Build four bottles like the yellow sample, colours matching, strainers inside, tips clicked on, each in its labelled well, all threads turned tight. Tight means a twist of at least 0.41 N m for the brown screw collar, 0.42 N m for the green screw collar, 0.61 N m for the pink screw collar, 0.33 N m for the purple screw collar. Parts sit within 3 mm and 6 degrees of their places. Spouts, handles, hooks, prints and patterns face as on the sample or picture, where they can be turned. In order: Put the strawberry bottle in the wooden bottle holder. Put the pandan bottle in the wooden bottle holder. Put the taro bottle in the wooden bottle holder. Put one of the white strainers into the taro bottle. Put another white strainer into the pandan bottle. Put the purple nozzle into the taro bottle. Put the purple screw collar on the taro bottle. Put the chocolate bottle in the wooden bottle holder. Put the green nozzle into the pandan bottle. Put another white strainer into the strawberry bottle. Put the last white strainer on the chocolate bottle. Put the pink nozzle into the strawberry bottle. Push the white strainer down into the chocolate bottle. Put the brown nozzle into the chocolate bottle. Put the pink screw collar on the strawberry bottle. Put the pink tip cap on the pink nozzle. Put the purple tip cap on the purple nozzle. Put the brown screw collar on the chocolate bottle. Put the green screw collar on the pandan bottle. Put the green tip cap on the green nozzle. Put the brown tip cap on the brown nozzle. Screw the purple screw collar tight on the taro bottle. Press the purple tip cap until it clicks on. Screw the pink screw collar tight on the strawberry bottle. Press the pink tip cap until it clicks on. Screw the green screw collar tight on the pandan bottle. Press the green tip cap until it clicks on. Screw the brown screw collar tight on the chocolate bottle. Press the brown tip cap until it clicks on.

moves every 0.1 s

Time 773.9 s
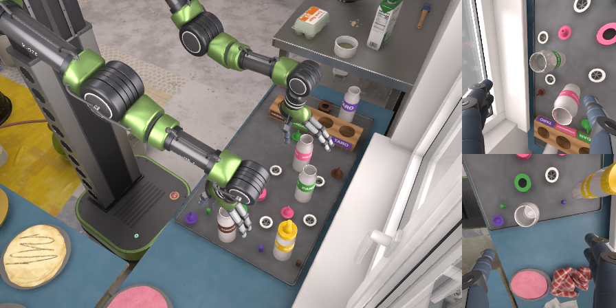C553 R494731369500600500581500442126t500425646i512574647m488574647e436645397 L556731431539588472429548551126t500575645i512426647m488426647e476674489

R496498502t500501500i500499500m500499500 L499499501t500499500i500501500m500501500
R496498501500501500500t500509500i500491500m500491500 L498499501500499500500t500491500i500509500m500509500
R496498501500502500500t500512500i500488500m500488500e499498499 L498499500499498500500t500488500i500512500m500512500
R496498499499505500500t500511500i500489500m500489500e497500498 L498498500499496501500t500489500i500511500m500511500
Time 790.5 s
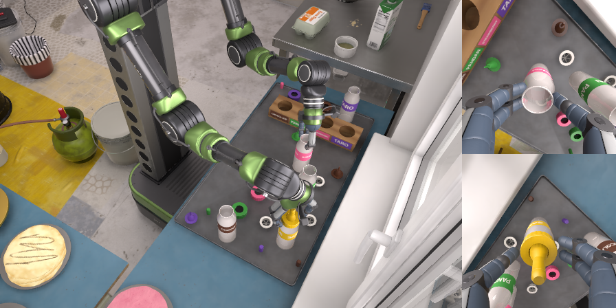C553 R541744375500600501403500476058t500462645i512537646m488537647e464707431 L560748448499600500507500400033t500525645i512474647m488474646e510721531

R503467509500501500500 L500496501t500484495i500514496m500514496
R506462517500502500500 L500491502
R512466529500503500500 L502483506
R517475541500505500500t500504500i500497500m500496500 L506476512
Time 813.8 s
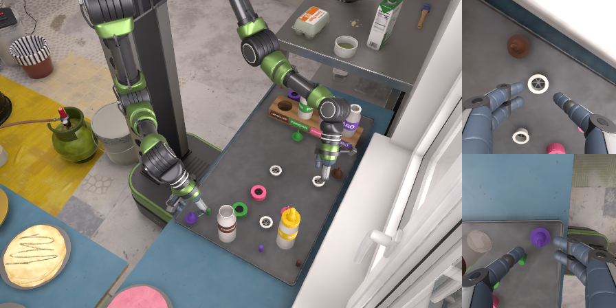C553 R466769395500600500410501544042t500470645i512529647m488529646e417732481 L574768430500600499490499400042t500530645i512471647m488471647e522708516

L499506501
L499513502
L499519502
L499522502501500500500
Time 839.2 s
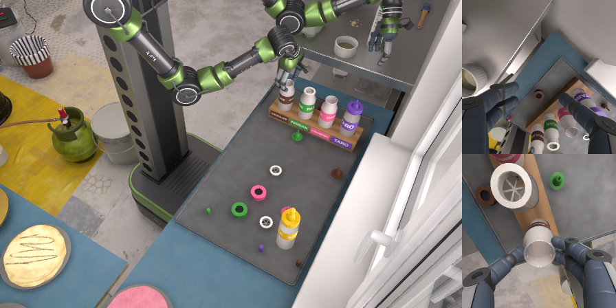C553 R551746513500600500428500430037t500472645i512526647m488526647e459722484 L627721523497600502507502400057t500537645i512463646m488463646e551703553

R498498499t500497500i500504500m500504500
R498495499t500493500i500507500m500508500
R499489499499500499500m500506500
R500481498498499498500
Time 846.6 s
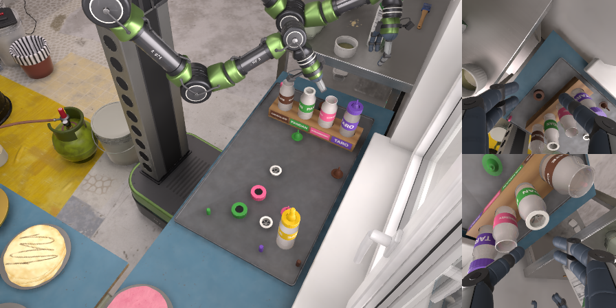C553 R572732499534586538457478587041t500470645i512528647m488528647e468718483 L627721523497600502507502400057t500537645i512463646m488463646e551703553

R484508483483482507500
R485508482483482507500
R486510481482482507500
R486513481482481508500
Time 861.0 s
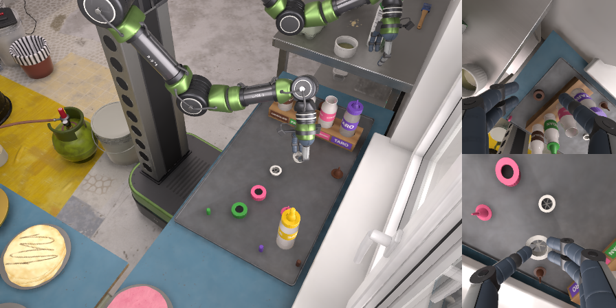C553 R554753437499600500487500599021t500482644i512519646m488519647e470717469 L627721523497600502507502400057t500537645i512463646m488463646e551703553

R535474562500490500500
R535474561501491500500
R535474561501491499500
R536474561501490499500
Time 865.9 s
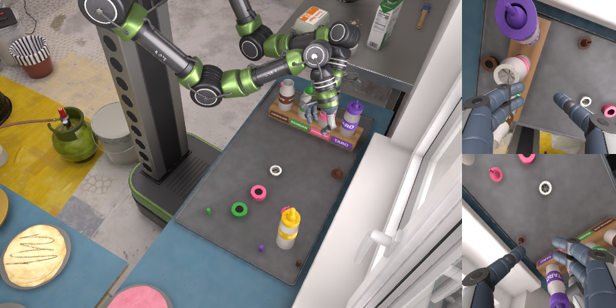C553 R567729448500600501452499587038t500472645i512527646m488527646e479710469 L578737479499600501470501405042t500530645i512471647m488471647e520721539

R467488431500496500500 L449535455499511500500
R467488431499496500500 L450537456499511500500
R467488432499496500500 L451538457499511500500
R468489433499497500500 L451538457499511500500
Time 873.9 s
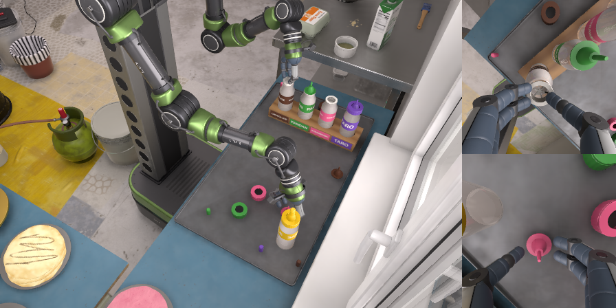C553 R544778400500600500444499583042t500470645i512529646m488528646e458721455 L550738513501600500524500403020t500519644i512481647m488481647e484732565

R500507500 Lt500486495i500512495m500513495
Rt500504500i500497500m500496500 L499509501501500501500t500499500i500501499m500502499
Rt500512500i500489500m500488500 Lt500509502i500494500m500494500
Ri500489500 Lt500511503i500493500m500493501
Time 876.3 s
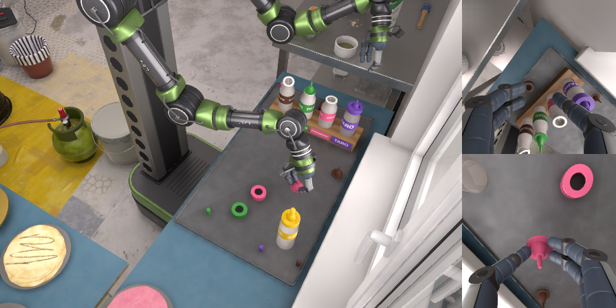C553 R553764418500600500446500584023t500480645i512521646m488521647e462720461 L617722512499600500508500400038t500528645i512473647m488473647e544708549

R528468563500499500500
R528468563
R528467563
R528468563
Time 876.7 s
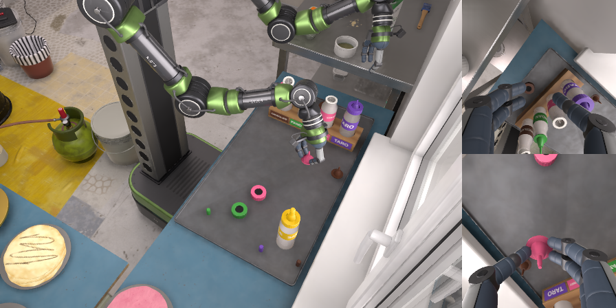C553 R561755436500600500445500584023t500480645i512521646m488521647e469717468 L618722512500600500508500400038t500528645i512473647m488473647e544708549

R528468563
R528468562
R528467563
R528468562
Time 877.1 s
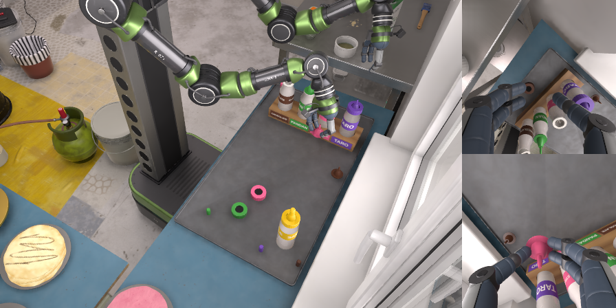C553 R572744458500600499445500584023t500480645i512521646m488521647e478711475 L618722512500600500508500400038t500528645i512473647m488473647e544708549

R528472563501499500500
R528477563
R526485560
R523492554
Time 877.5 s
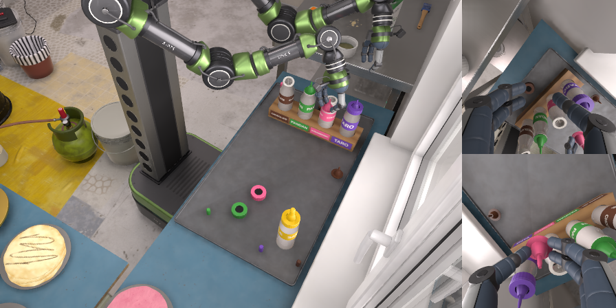C553 R581736479499600500444500583023t500480645i512521646m488521647e488701484 L618722512500600500508500400038t500528645i512473647m488473647e544708549

R517498542
R512501529500500499500
R506501516
R502500507
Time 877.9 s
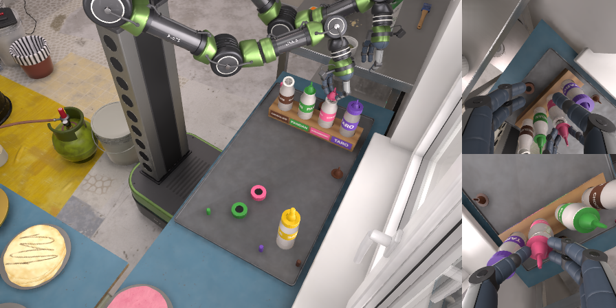C553 R587736490500600500445500583023t500480645i512521646m488521647e493695490 L618722512500600500508500400038t500528645i512473647m488473647e544708549

R499500502
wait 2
L499499500
hold
R498499499
R498499498
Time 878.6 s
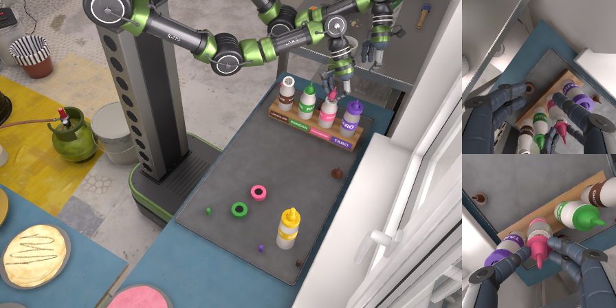C553 R587736491500600500444500583023t500480645i512521646m488521647e493695490 L618722512500600500508500400038t500528645i512473647m488473647e544708549

hold
hold
hold
R498501500
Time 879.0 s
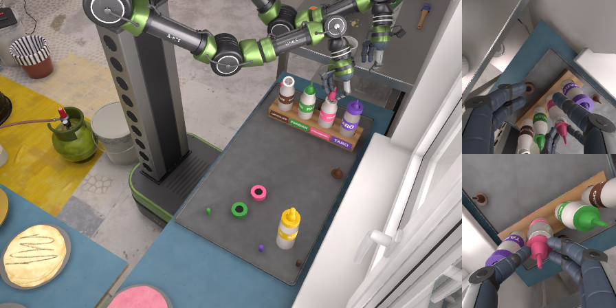C553 R587736490500600500444500583023t500480645i512521646m488521647e493695490 L618722512500600500508500400038t500528645i512473647m488473647e544708549

R497503501501500500500
R497507501
R497509501502500499500
R497509500
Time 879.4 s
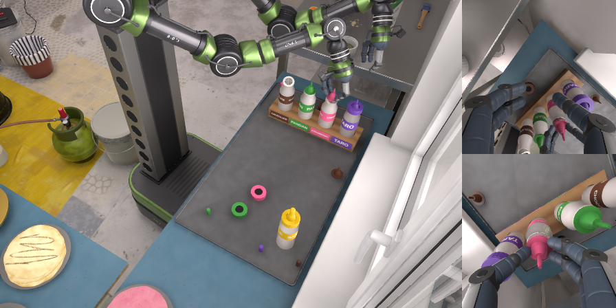C553 R587738491500600501444499583023t500480645i512521646m488521647e492695490 L618722512500600500508500400038t500528645i512473647m488473647e544708549

R497507500
R498504500t500508497i500494498m500492497
R499501500500500500500t500499500i500501500m500500499
Rt500492501i500505501m500505500
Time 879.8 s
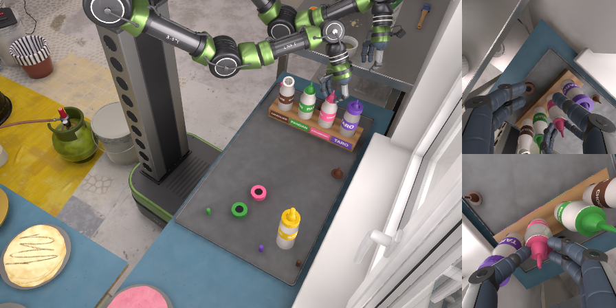C553 R586740491501600502444499583024t500480644i512521646m488521647e491697489 L618722512500600500508500400038t500528645i512473647m488473647e544708549

Rt500491501i500507500m500506500
Rm500506500
R498499499t500497500i500503500m500503500
hold
hold
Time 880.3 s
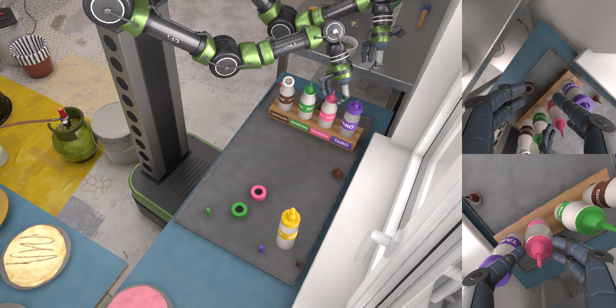C553 R586740491500600502444499583038t500472645i512527647m488527647e492696489 L618722512500600500508500400038t500528645i512473647m488473647e544708549

hold
R498496500 L493499500
R497492499t500495500i500504500m500504500 L486500500
R492487493500501500500t500488500i500512500m500512500 L473501501
R485484485 L460502501
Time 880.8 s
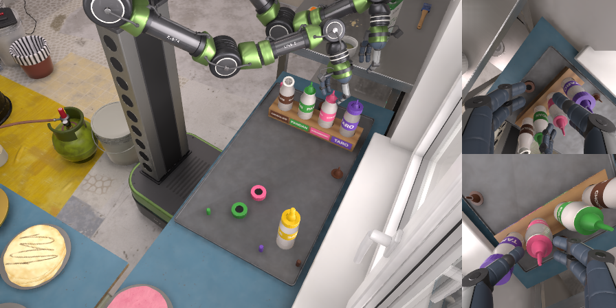C553 R586739491500600502444499583041t500470645i512528647m488528647e491697489 L616722512500600500508500400038t500528645i512473647m488473647e542710549

R474490472500502500500 L444504502500499500500
R464499461500502500500 L433505502
R457510453499503500500 L426506503
R453519449499503500500 L424506503500499500500
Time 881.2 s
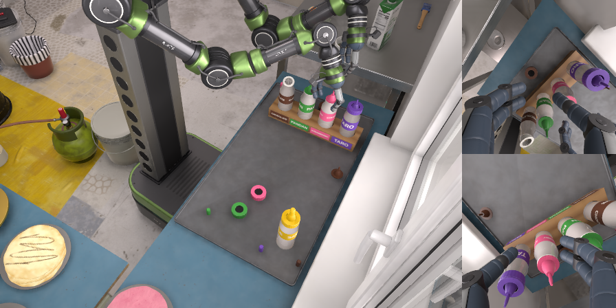C553 R577737480501600502447499584061t500461645i512538647m488538647e484705484 L596724512500600500509500400038t500528645i512473647m488473647e528719551

R452524448499503500500 L423507503
R452527447500504501500 L424509503
R452527448500504501500 L425512503500499501500
R452527447 L428516503
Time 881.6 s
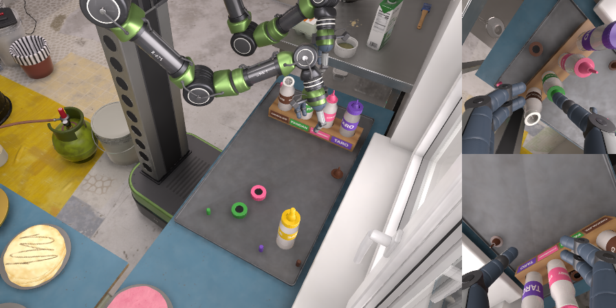C553 R564744465501600501449499586061t500461645i512539647m488538647e470717477 L575726513501600500509499400038t500528645i512473647m488473647e509728555

R451527447499503500500 L436520503500499501500
R451527447499503500500 L446523502
R451527447499504500500 L461523501
R452527447499504500500 L474521499
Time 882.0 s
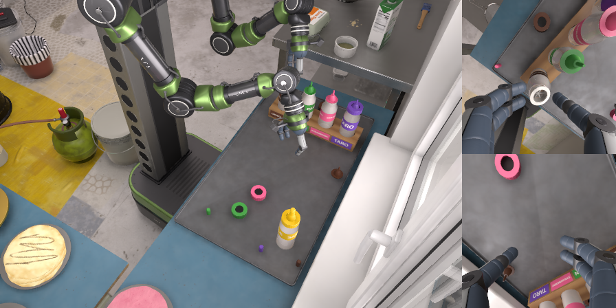C553 R546754446501600501453499588061t500461645i512539647m488538647e456724471 L554733514500600500510499401038t500528645i512473647m488473647e491732562

R452527447499504500500 L486516497
R453527448 L494511496
R454526450499503500500 L497506495
R457524453499503501500 L499503494
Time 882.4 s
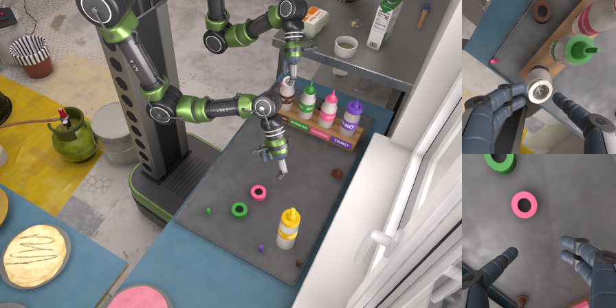C553 R533762431501600501456500590061t500461645i512539647m488538647e443729469 L550738513500600500510500401038t500528645i512473647m488473647e486732564

R465519463 L499501494
R475513474 L499500494
R486507486500501500500 L499500496
R493503494 L499500497
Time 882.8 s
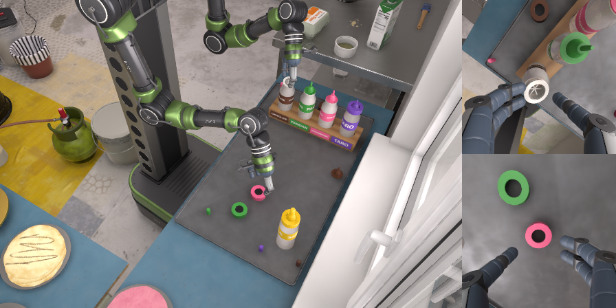C553 R522768419500600500458500591061t500461645i512539647m488538647e437730468 L550738511500600500510500401038t500528645i512473647m488473647e487732564

L499497499
L499493499
L499486499
L499480498
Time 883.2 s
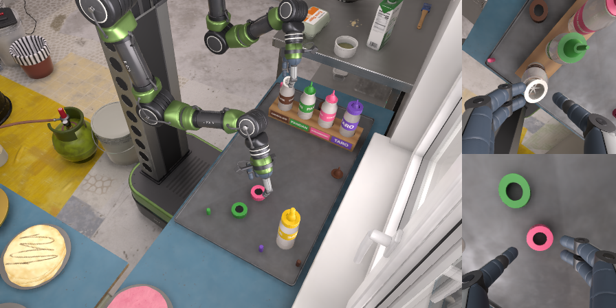C553 R522769418500600500459500591061t500461645i512539647m488538647e437730468 L550737511500600500510500401038t500528645i512473647m488473647e488732563

L499480498
L499484499
L499491500
L499495500
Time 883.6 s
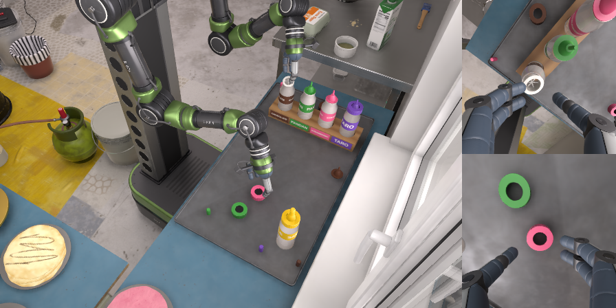C553 R522769418500600500459500591061t500461645i512539647m488538647e437730468 L550732510500600499510499401038t500528645i512473647m488473647e491732561

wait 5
R500500500
hold
hold
hold
L499500501500502500500t500496500i500504500m500505500
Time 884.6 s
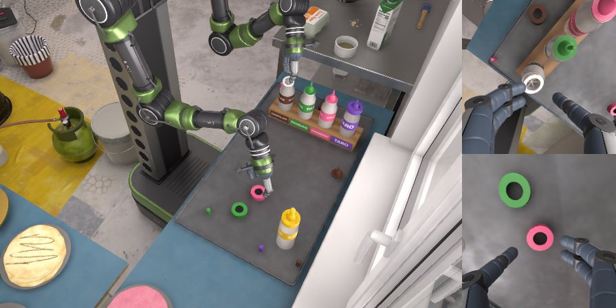C553 R522769418500600500459500591061t500461645i512539647m488538647e437730468 L550731510500600500510500401038t500528645i512473647m488473647e492731561

L499501501500504500500t500492500i500508500m500507500
L499504502500509499500t500494499i500505499m500505499
L499506503500512499500t500498500i500503500m500503500
L498507503500515500500t500495500i500505500m500505500
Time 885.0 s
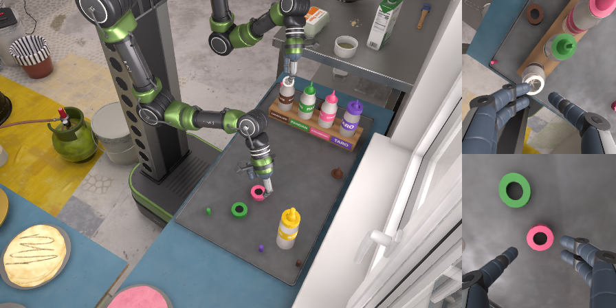C553 R522769418500600500459500591061t500461645i512539647m488538647e437730468 L550732510501600500503500400026t500522645i512479646m488479646e492732561

L499508504501516500500t500496500
L499509503501514500500
L499509503500512500500t500493498i500506498m500506498
L499510503t500499500i500501500m500501500
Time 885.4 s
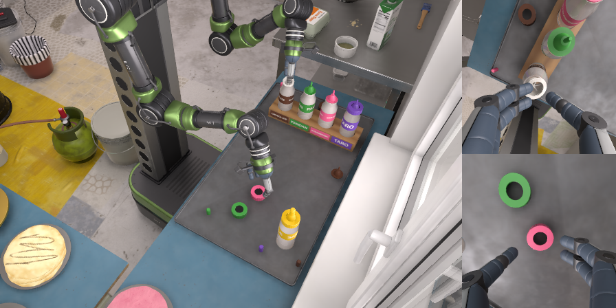C553 R522769418500600500459500591061t500461645i512539647m488538647e437730468 L550735511501600500488500401019t500518645i512483647m488483647e492732561

L499509503500504500500t500495499i500504499m500505499
L500509503t500502501i500499501m500499501
L500508502
L500508502
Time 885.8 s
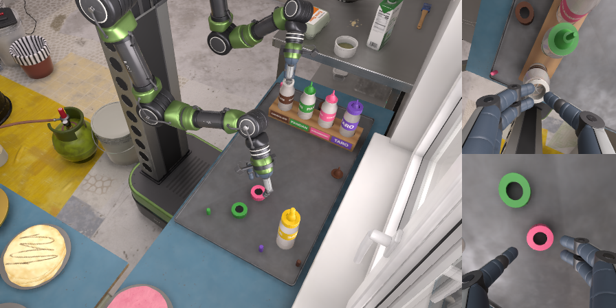C553 R522769418500600500459500591061t500461645i512539647m488538647e437730468 L550738512500600500483500401014t500516645i512485646m488486646e490732562

L500508502m500498500
L499508502i500498501
L499507502m500496501
L499503502i500494503m500494503
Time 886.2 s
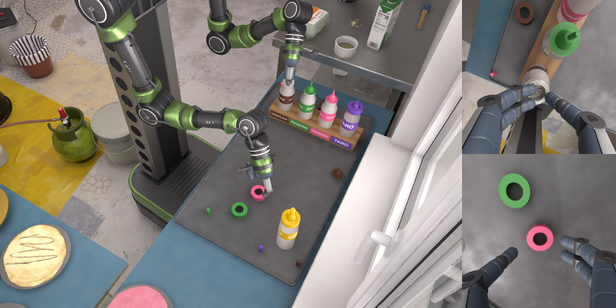C553 R522769418500600500459500591061t500461645i512539647m488538647e437730468 L550739512501600500483500401012t500517645i512489644m488488644e490732562

R500499501 L499498502500498501500t500505500i500488503m500488503
L499489501500494501500t500513500i500477503m500477503
L499480500500490500500i500474502m500476502
L499476500500489500500i500477501m500481501
